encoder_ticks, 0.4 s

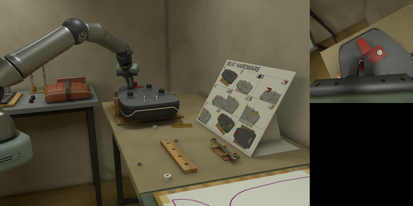R joints 7 58 31 59 -19 39 -17, 807 154 124, 43 28 -86, 55 -84 0, 12. Torso joints 509. Base. Camera -273 -1050 418, 70 67 -25, 68 -73 -4
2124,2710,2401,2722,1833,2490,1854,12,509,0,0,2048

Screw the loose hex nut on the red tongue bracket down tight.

1905,2668,2083,2732,1817,2477,2406,0,508,0,0,2048
